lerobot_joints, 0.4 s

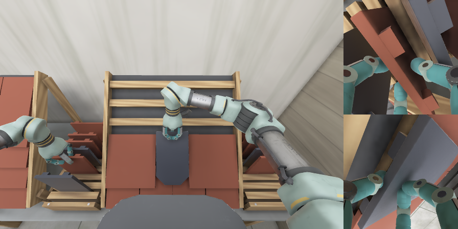R joints 79 12 -81 88 -138 120 34, 489 0 1046, -6 0 -100, -100 0 6, 13, tips 0 -26 149, 5 8 145, -4 7 144. L joints 70 78 -87 94 -121 86 -9, 407 522 962, 0 0 -100, 100 0 0, 31, tips 0 23 147, 20 -12 147, -20 -12 147. Torso joints 495. Base. Head 0 42. Camera 109 4 1537, 74 0 -67, 0 -100 0
{"right_j1.pos": 79.4, "right_j2.pos": 12.0, "right_j3.pos": -80.9, "right_j4.pos": 88.2, "right_j5.pos": -138.0, "right_j6.pos": 119.6, "right_j7.pos": 34.4, "right_grip.pos": 9, "right_thumb_x.pos": 0.0, "right_thumb_y.pos": -25.7, "right_thumb_z.pos": 149.4, "right_index_x.pos": 4.5, "right_index_y.pos": 8.3, "right_index_z.pos": 145.4, "right_middle_x.pos": -4.4, "right_middle_y.pos": 7.5, "right_middle_z.pos": 144.2, "left_j1.pos": 69.6, "left_j2.pos": 77.9, "left_j3.pos": -87.3, "left_j4.pos": 93.8, "left_j5.pos": -120.7, "left_j6.pos": 86.3, "left_j7.pos": -8.7, "left_grip.pos": 22, "left_thumb_x.pos": 0.0, "left_thumb_y.pos": 23.2, "left_thumb_z.pos": 146.9, "left_index_x.pos": 20.3, "left_index_y.pos": -11.6, "left_index_z.pos": 147.0, "left_middle_x.pos": -20.3, "left_middle_y.pos": -11.8, "left_middle_z.pos": 147.1, "t1.pos": 495.3, "forward.pos": 0.0, "left.pos": 0.0, "turn_left.pos": 0.0, "pan.pos": 0.1, "tilt.pos": 42.1}

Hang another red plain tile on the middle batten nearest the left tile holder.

{"right_j1.pos": 78.0, "right_j2.pos": 13.0, "right_j3.pos": -82.0, "right_j4.pos": 93.1, "right_j5.pos": -144.6, "right_j6.pos": 115.9, "right_j7.pos": 39.5, "right_grip.pos": 20, "right_thumb_x.pos": 0.0, "right_thumb_y.pos": 9.3, "right_thumb_z.pos": 129.6, "right_index_x.pos": -25.6, "right_index_y.pos": -14.2, "right_index_z.pos": 116.2, "right_middle_x.pos": 23.5, "right_middle_y.pos": -13.6, "right_middle_z.pos": 117.6, "left_j1.pos": 69.7, "left_j2.pos": 77.9, "left_j3.pos": -87.3, "left_j4.pos": 93.7, "left_j5.pos": -120.7, "left_j6.pos": 86.3, "left_j7.pos": -8.7, "left_grip.pos": 22, "left_thumb_x.pos": 0.0, "left_thumb_y.pos": 23.0, "left_thumb_z.pos": 146.6, "left_index_x.pos": 20.9, "left_index_y.pos": -11.8, "left_index_z.pos": 147.0, "left_middle_x.pos": -19.9, "left_middle_y.pos": -11.5, "left_middle_z.pos": 146.4, "t1.pos": 495.3, "forward.pos": 0.2, "left.pos": 0.0, "turn_left.pos": 0.0, "pan.pos": 0.2, "tilt.pos": 42.1}
